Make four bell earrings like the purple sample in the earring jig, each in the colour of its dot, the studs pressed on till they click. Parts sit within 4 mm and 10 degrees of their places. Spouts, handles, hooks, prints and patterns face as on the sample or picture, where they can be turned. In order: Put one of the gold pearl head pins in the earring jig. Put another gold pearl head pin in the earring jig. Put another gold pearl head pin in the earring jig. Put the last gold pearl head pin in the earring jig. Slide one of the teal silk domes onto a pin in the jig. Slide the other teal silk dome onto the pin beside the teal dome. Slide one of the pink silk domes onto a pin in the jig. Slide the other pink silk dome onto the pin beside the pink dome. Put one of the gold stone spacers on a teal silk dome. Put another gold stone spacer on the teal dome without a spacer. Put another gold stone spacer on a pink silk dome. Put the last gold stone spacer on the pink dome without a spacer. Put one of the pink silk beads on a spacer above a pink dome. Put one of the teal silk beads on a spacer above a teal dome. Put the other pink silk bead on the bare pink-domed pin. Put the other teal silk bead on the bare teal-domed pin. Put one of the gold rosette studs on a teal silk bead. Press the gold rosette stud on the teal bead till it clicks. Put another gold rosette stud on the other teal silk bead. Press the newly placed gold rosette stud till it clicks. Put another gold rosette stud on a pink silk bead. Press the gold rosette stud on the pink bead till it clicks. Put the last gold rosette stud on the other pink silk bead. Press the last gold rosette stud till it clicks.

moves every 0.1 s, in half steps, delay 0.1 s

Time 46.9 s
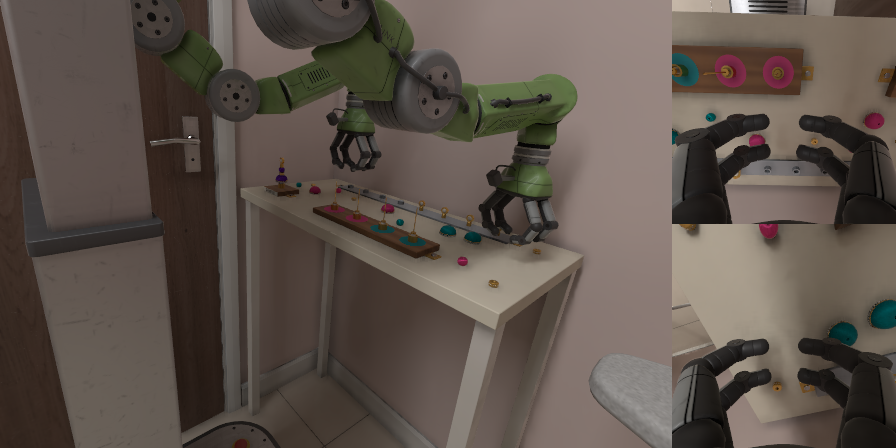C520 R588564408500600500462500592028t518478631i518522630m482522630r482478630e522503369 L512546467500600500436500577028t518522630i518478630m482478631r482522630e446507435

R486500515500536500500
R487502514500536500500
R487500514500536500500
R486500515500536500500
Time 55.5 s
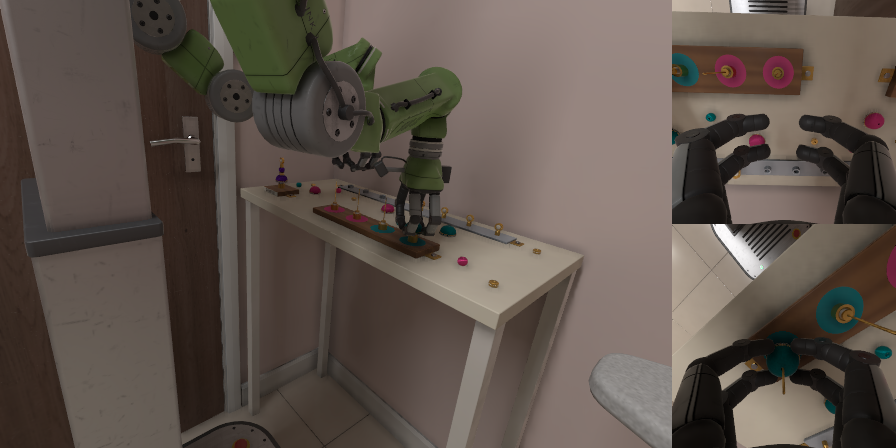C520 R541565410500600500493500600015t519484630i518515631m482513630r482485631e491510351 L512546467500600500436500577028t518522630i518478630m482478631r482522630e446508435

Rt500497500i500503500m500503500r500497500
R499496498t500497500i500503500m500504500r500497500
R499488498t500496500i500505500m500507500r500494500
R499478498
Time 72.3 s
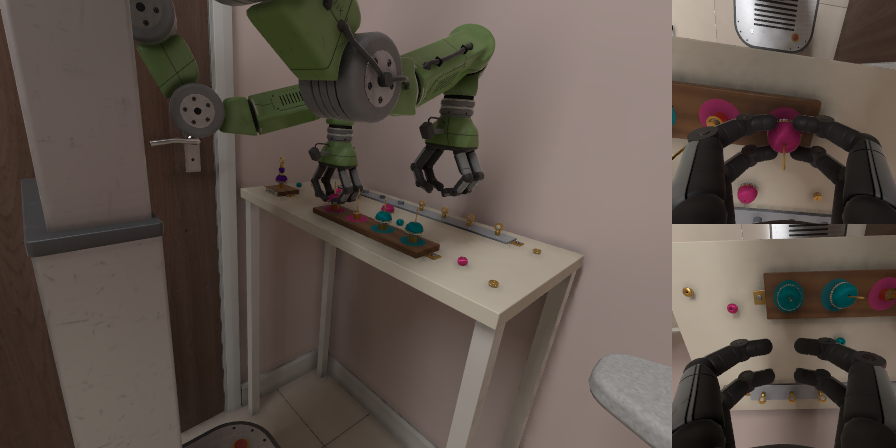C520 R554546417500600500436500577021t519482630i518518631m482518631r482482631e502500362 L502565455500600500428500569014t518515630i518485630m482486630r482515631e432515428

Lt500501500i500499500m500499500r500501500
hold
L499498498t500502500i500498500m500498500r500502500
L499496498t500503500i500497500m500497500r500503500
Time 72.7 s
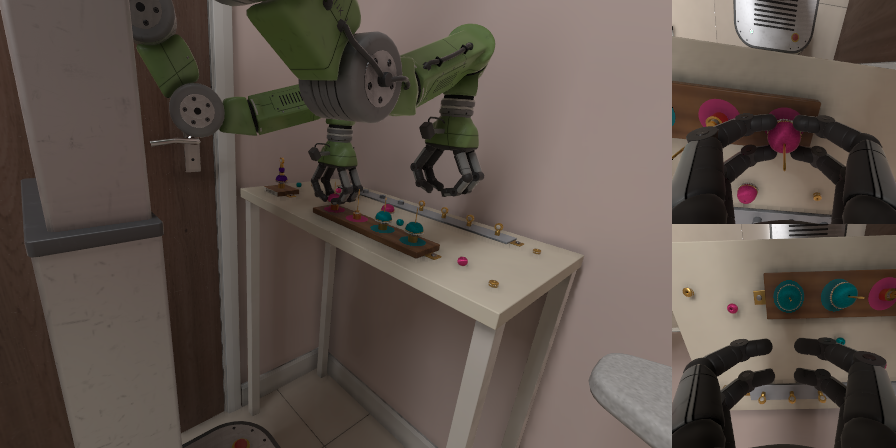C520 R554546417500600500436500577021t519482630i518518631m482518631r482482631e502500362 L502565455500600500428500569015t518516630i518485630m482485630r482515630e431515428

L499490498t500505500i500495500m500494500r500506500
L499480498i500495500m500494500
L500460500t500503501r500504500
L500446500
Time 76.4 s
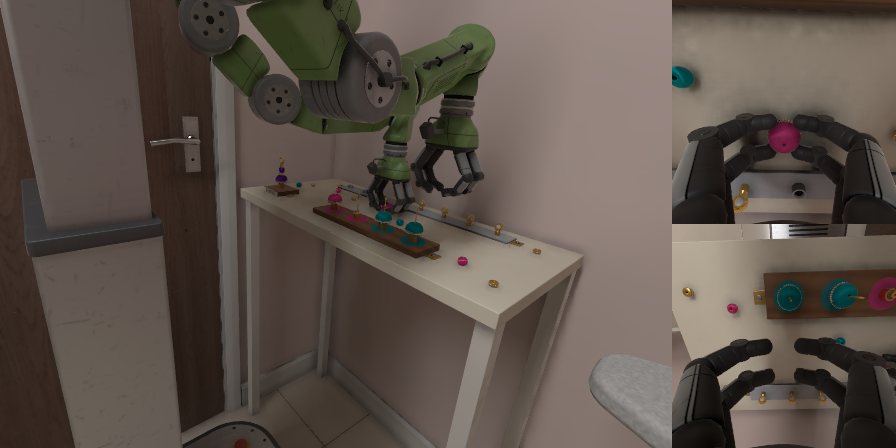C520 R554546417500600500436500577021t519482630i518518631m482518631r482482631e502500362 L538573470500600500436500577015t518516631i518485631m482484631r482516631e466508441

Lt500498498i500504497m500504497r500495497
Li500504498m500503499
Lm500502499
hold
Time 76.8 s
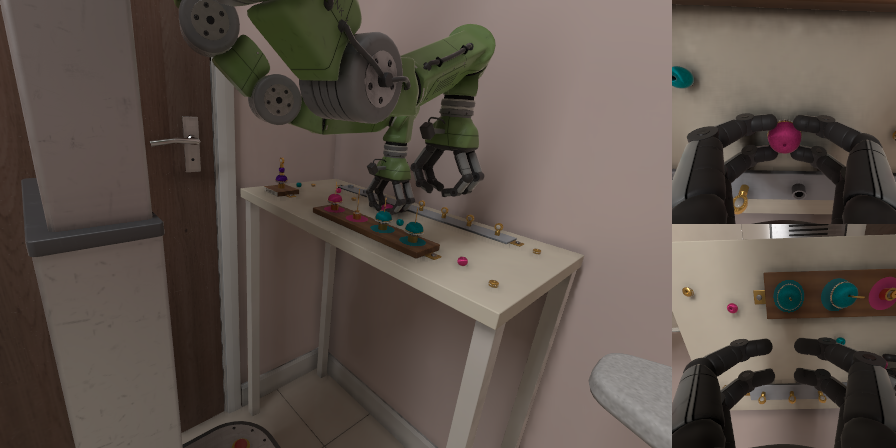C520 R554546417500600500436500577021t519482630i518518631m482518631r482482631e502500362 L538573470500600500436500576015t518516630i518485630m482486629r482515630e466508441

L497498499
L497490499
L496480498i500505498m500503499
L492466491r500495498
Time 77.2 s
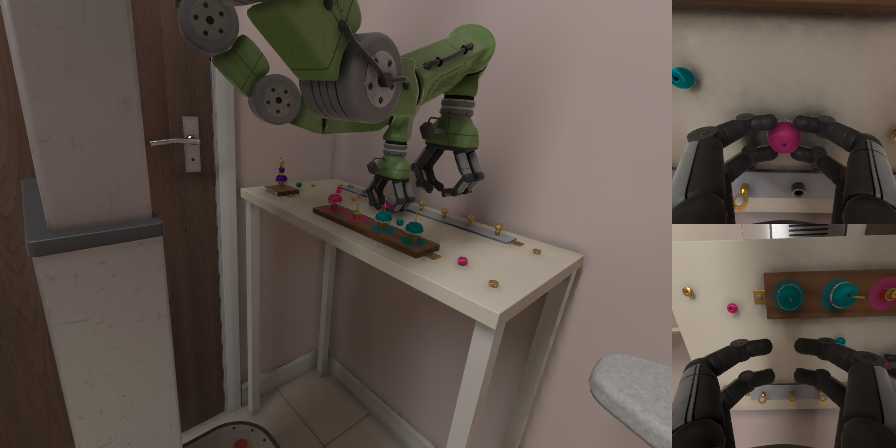C520 R554546417500600500436500577021t519482630i518518631m482518631r482482631e502500362 L538572470500600500436500576015t518516629i518485630m482486629r482515630e466508441

L484456481
L473448465
L463448452
L454450441
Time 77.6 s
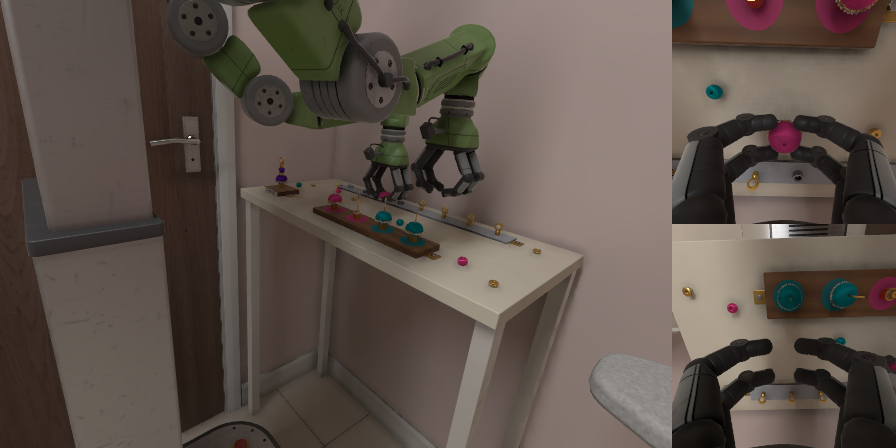C520 R554546417500600500436500577021t519482630i518518631m482518631r482482631e502500362 L534562465500600500436500576015t518516629i518485630m482487630r482515630e462509439

L450452434
L449452432
L450454434
L455462438
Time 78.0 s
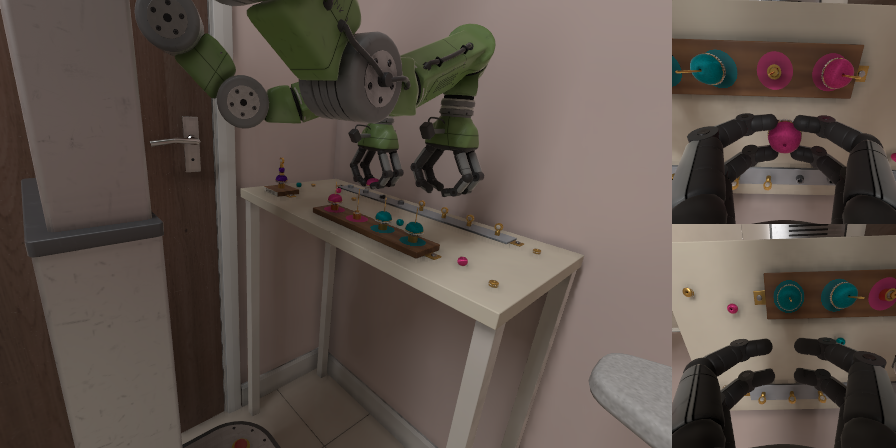C520 R554546417500600500436500577021t519482630i518518631m482518631r482482631e502500362 L524552451501600500436500577015t518516629i518485630m482487630r482515630e452510433

L458472443
L466488457
L478502474
L489510485
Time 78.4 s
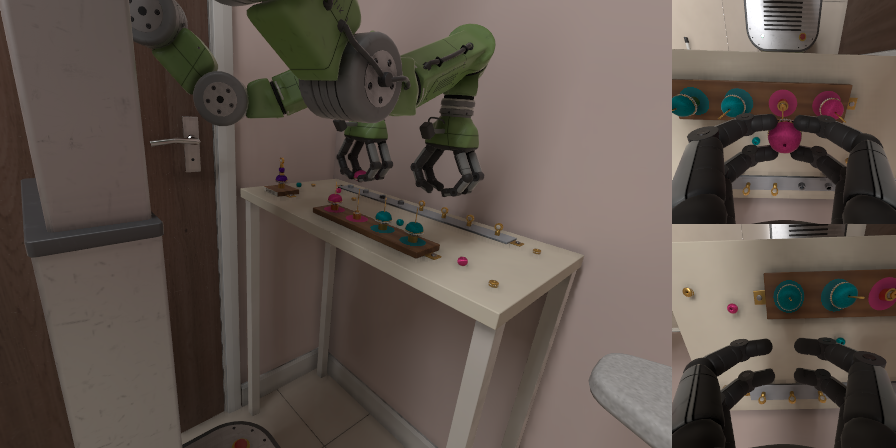C520 R554546417500600500436500577021t519482630i518518631m482518631r482482631e502500362 L516547441500600500436500576015t518516629i518485630m482487630r482515630e444509429

L496512493
L499506498
Le493488500
hold
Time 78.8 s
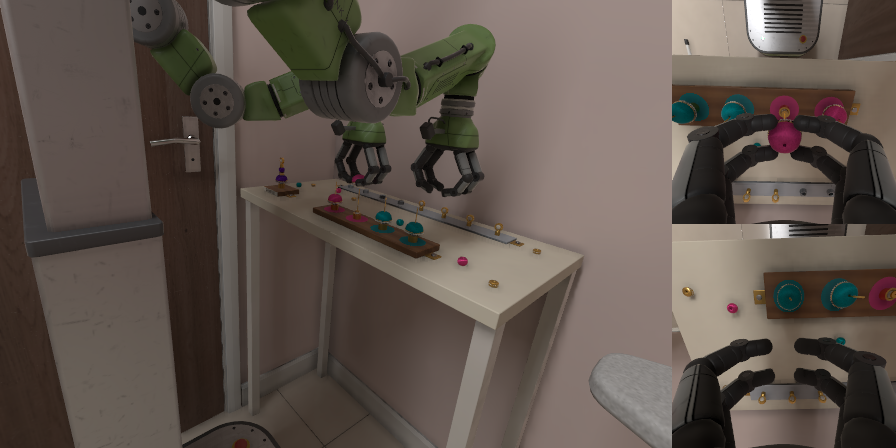C520 R554546417500600500436500577021t519482630i518518631m482518631r482482631e502500362 L515549439500600500436500576015t518516629i518485630m482487630r482515630e443510428

hold
hold
hold
L500506500
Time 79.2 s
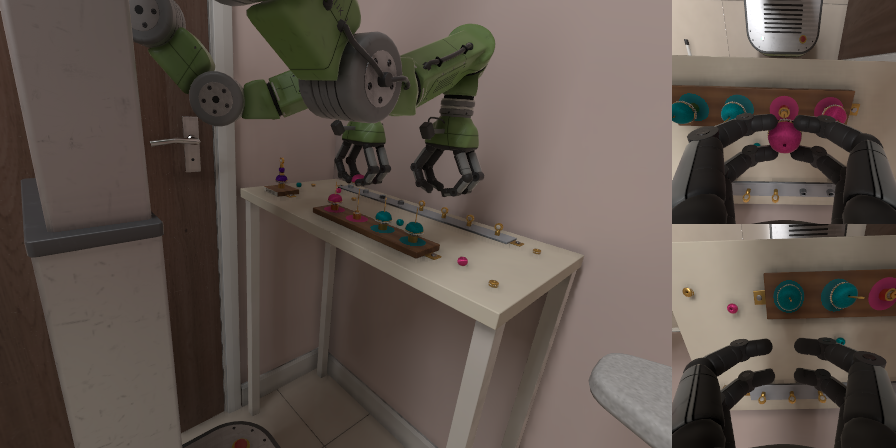C520 R554546417500600500436500577021t519482630i518518631m482518631r482482631e502500362 L515549439500600500436500577015t518516629i518485630m482487630r482515630e442510428

L500512500
L500512500
L499512498
L497514499
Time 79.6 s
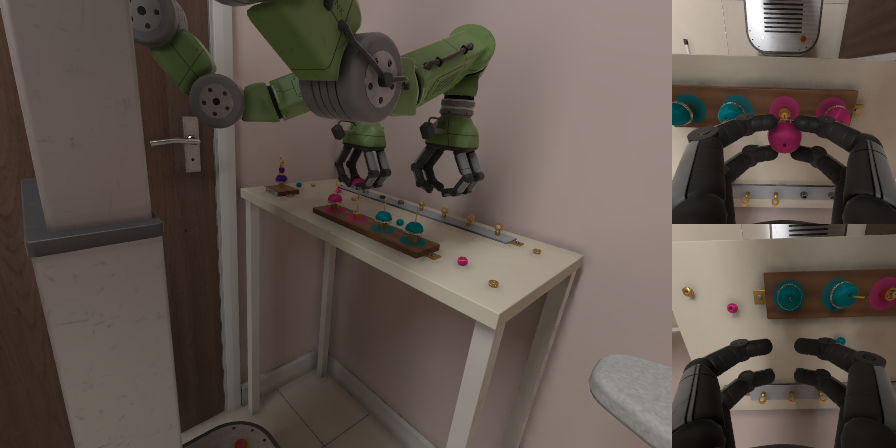C520 R554546417500600500436500577021t519481630i518518631m482518631r482482631e502500362 L515552440500600500436500577015t518516629i518485630m482487630r482515630e442510428

L497516499
L497524499
L497532499
L499534498
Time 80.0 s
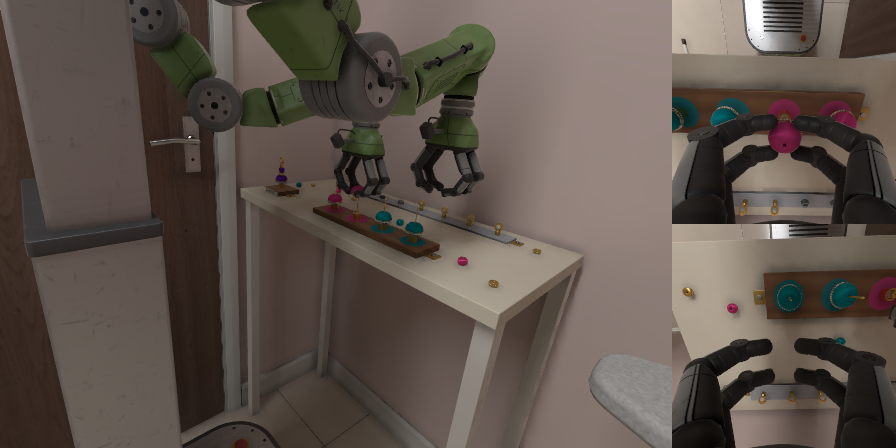C520 R554546417500600500436500577021t519482630i518518631m482518631r482482631e502500362 L515556440499600500436500577015t518516629i518485630m482487630r482515630e442512428

L499532498
L497526499
L497520499
L497514499
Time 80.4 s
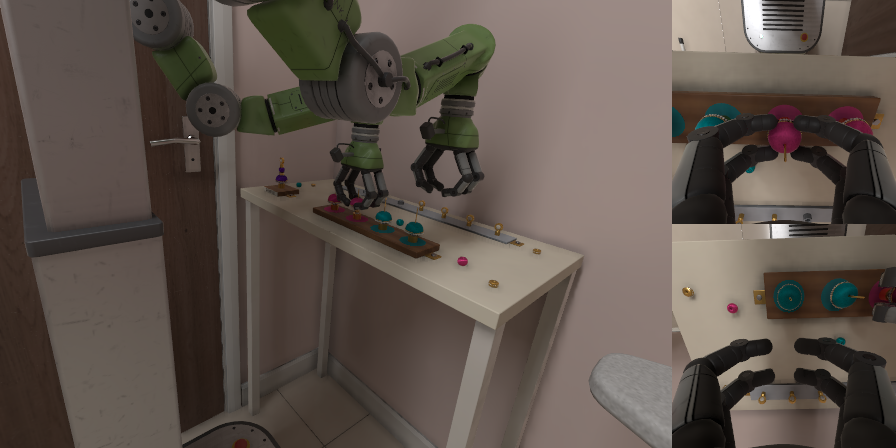C520 R554546417500600500436500577021t519482630i518518631m482518631r482482631e502500362 L515563440499600500436500576015t518516629i518485630m482487630r482515630e441514428

L497510499
hold
hold
hold
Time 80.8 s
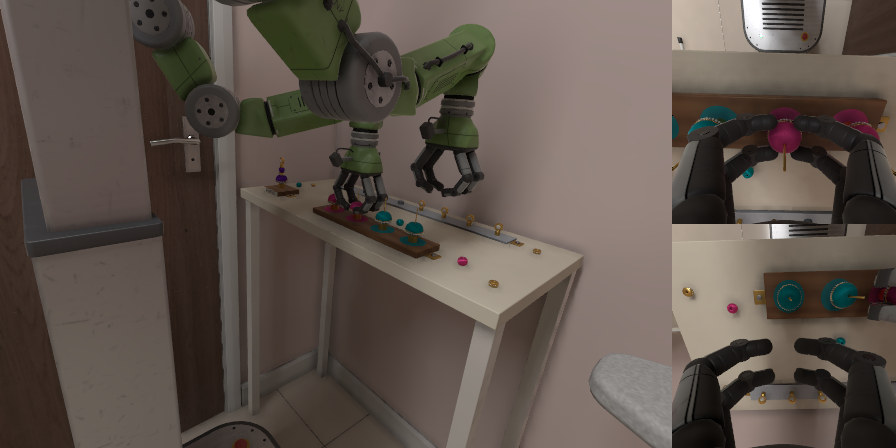C520 R554546417500600500436500577021t519482630i518518631m482518631r482482631e502500362 L515565439500600500436500576015t518516629i518485630m482487630r482515630e440515428

Li500504498m500501499r500496498
Lt500501500i500499499m500497500r500501499
Lt500505501i500494500m500493501r500505500
Lt500506501i500493500m500492501r500507500
Li500493501m500493501r500506501
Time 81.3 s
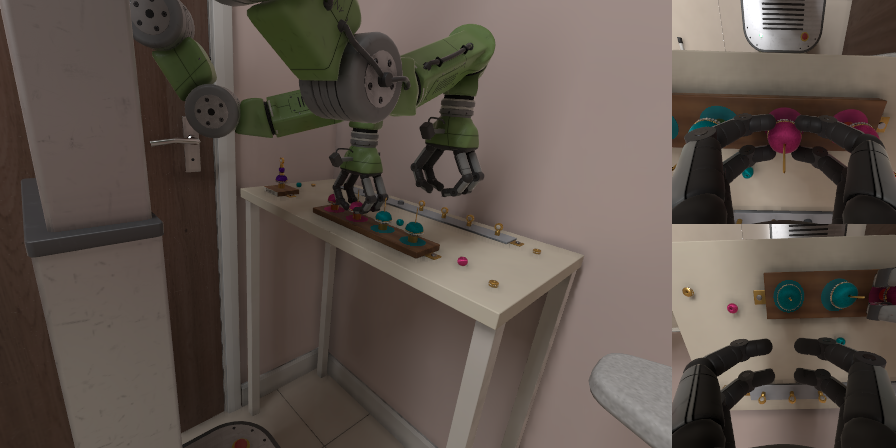C520 R554546417500600500436500577021t519482630i518518631m482518631r482482631e502500362 L515565440500600500436500577021t518519630i518483630m482483630r482517630e440515428

L500496500i500497500m500497500
R499496494 L500488500i500499500m500499500
R504496486 L497480499
R511504471 L497464499
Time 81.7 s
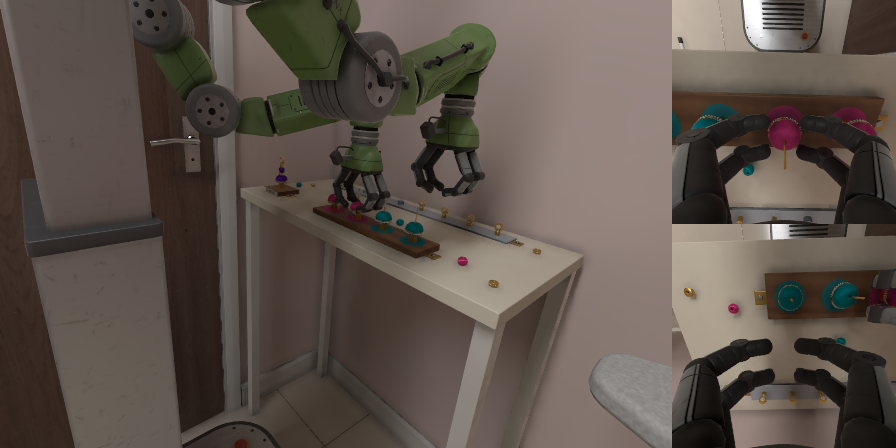C520 R554546416500600500436500577021t519482630i518518631m482518631r482482631e502500362 L515563440500600500436500577028t518523630i518478630m482478630r482522631e440515428

R517512453 L498450501
R522526434 L497442511
R528536421 L494444526t500496500i500503500m500503500r500497500
R531542415 L492456551t500497499i500503499m500502499r500497499
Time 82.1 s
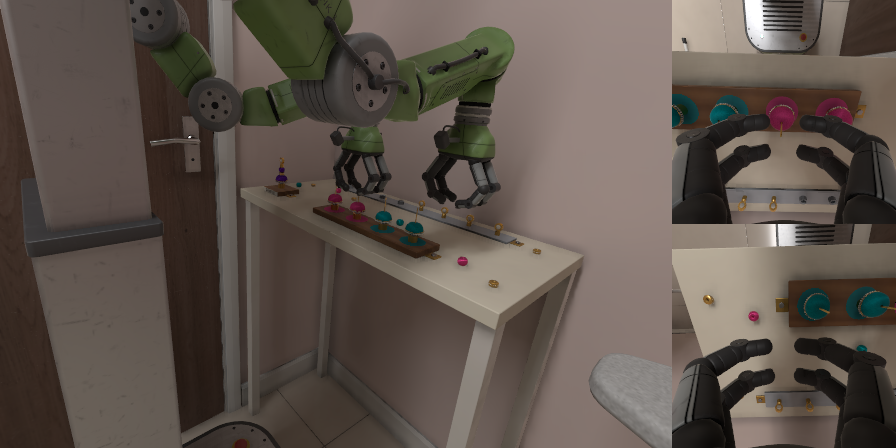C520 R559550405500600500436499577021t519482630i518518631m482518631r482482631e500502358 L515553441500600500436500577028t518522630i518478630m482478630r482522631e442512428

R530542413 L491466568t500496499i500505498m500505498r500495498
R531544415 L491476579t500501500i500501500m500501500r500499500
R530544420 L490482582t500499499i500503499m500503499r500497499
R525540432 L491490572t500500501i500499501m500500501r500500501
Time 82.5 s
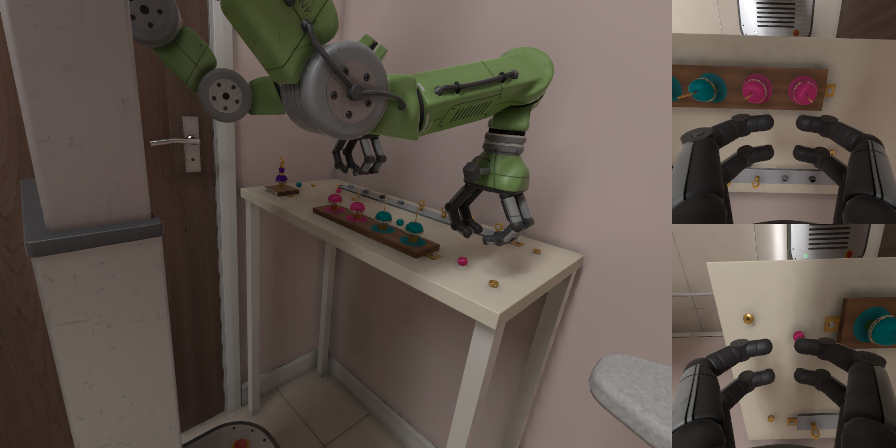C520 R566560387499600501436499577021t519482630i518518631m482518631r482482631e497505354 L513546456500600499436500577022t518520630i518482629m482482629r482518630e444508431

R518534448 L492498553502500499500t500499500i500501500m500501500r500498500
R511526468 L495502531t500500501i500499501m500499501r500501501
R503516485 L496504514
R499506494
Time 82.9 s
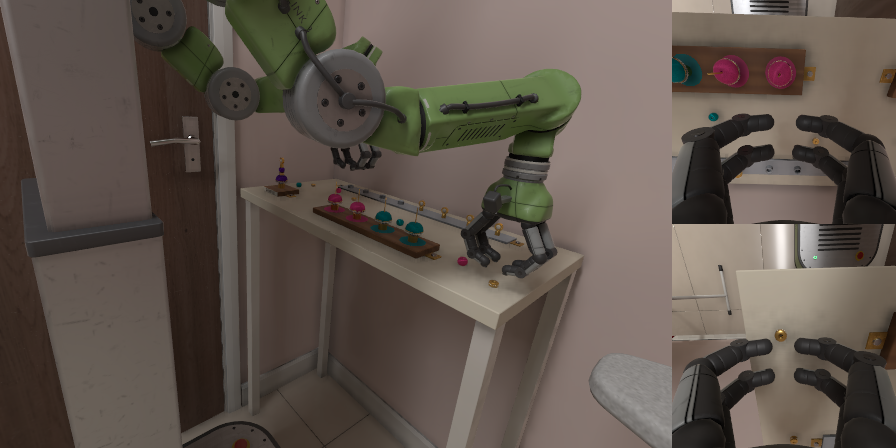C520 R570566377500600501436499577021t519482630i518518631m482518631r482482631e497507353 L513546466500600500436501577021t518519630i518482630m482482630r482517630e446507435

hold
hold
L497500499
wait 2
R501508502
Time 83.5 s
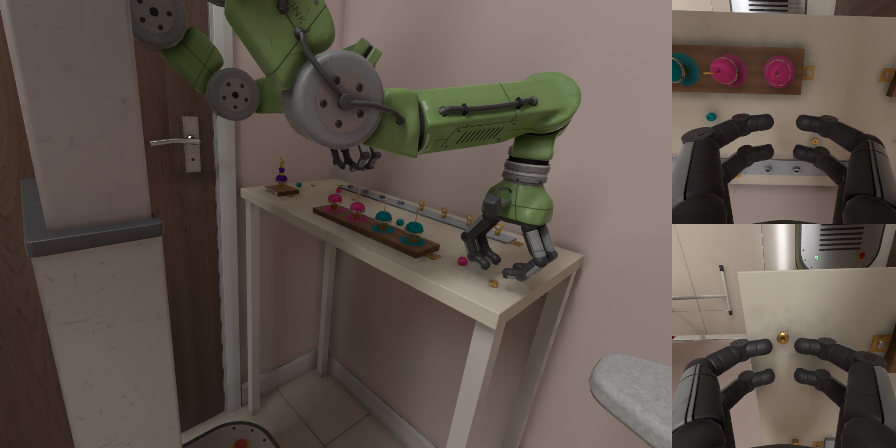C520 R570567377500600500436500577021t519482630i518518631m482518631r482482631e497507352 L512546467500600500436500577021t518519630i518482630m482482630r482518630e446507435

R503518501
R503524501
R500524500t500503500i500497500m500497500r500503500
R497518499t500505500i500495500m500495500r500505500
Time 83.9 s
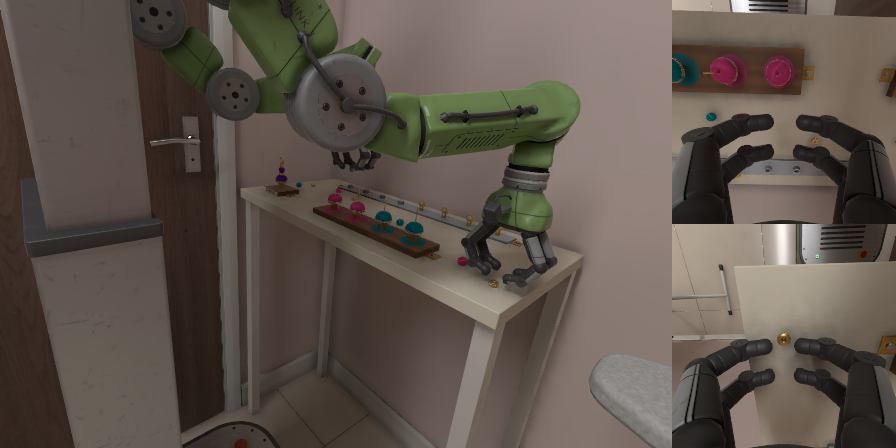C520 R571570377500600500436500577021t519482630i518518631m482518631r482482631e497508353 L512546467500600500436500577021t518519630i518482630m482482630r482518630e446507435

R497510499i500495500m500495500r500505500
R497504499t500503501i500495500m500495500r500505500
Rt500498500i500499500m500495500r500505500
Rm500495500r500505500
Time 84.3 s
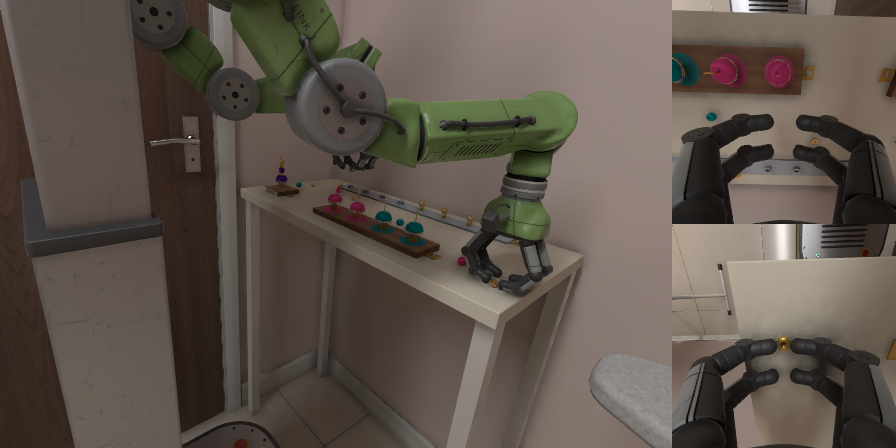C520 R571573377500600500436500577012t519486630i518514631m482513630r482487630e497509353 L512546467500600500436500577021t518519630i518482630m482482630r482518630e446507435

Rt500498500i500501500m500495500r500505500
Rm500495500r500505500
R497504499m500495500r500505500
Rt500502500i500499500m500500499r500500499
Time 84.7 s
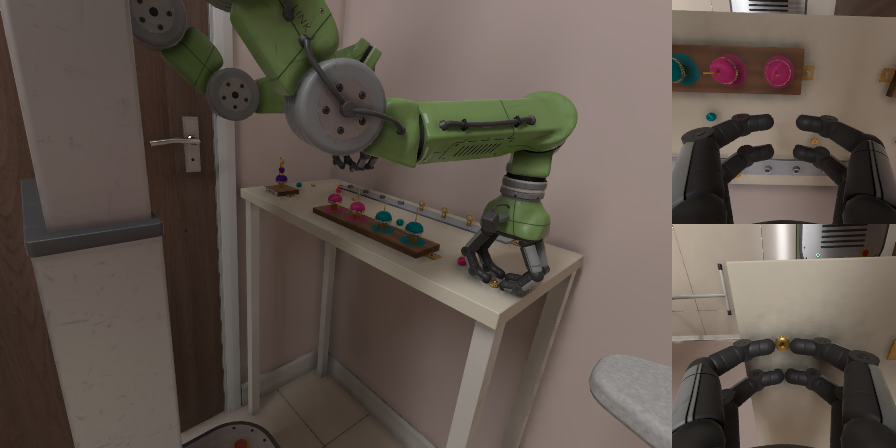C520 R571573377500600500436500577014t519484630i518514630m482508630r482493630e497509353 L512546467500600500436500577021t518519630i518482630m482482630r482518630e446507435

R497506499i500498500
hold
hold
Rm500499500r500501500
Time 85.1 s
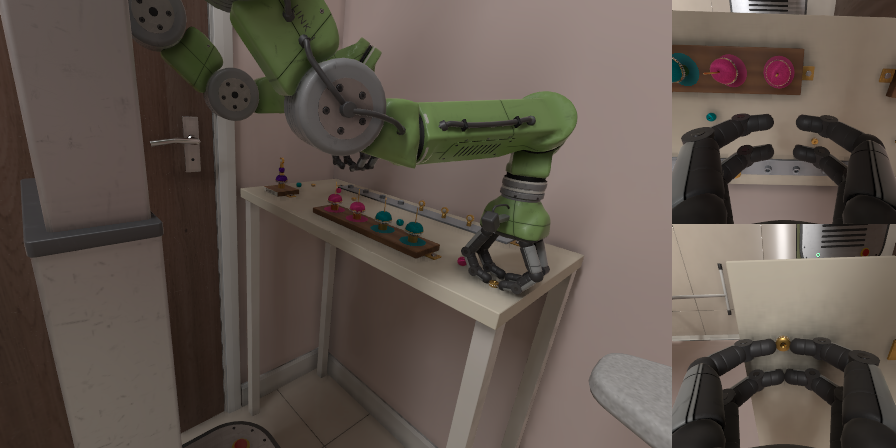C520 R571573377500600500436500577012t519485630i518514630m482508629r482492629e498509353 L512546467500600500436500577021t518519630i518482630m482482630r482518630e446507435

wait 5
R496496500
R497486506
R505470529 Le500488500
R510456557
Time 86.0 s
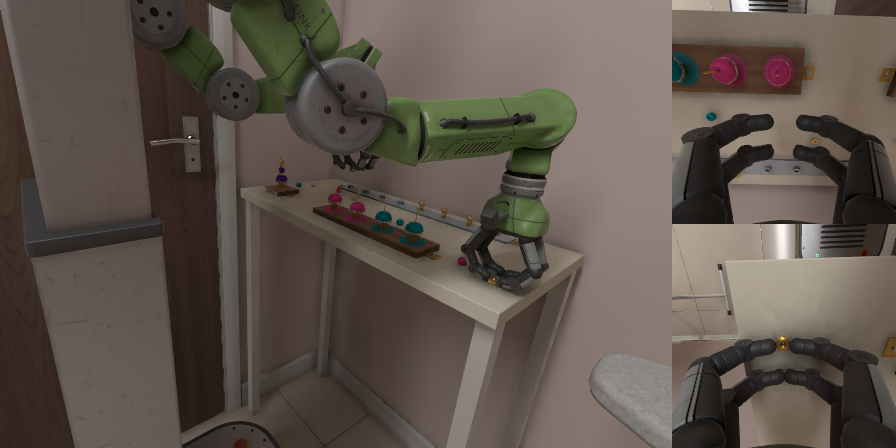C520 R571571378500600500436500577012t519485630i518513631m482507630r482493630e497509353 L513546467500600500436500577021t518519630i518482630m482482630r482518630e446507435

R499450574
R483448582
R460448579
R445448569
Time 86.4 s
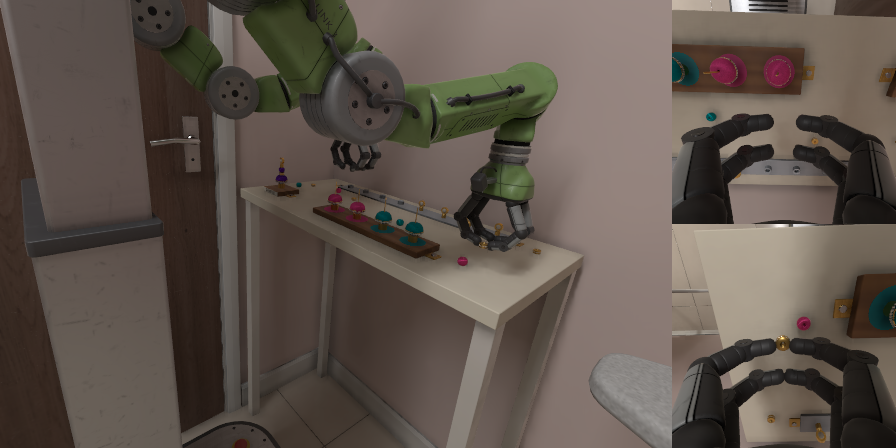C520 R570561395500600500436500577012t519485630i518513631m482507630r482493630e502506357 L512546467500600500436500577021t518519630i518482630m482482630r482518630e446506435

R432450558
R425450550
R423456542
R428466535
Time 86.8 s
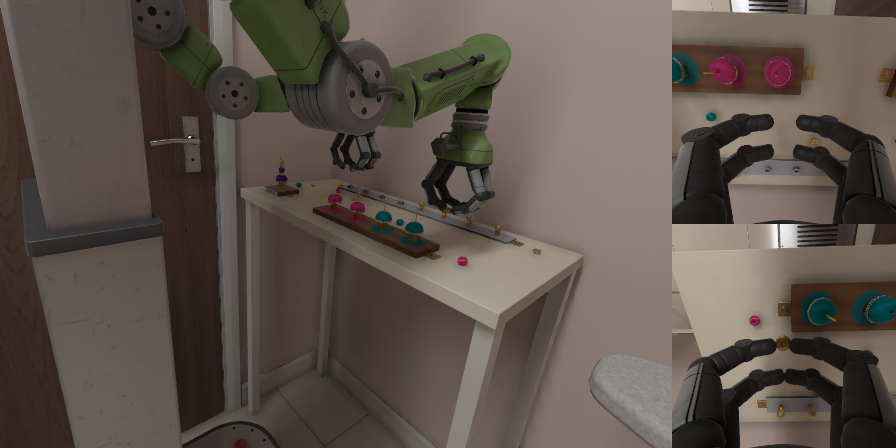C520 R555550407501600500436501577012t519485630i518513631m482507630r482493630e499504357 L512546467500600500436500577021t518519630i518482630m482482630r482518630e446506435

R443484526
R462500518
R482508508
R495510503
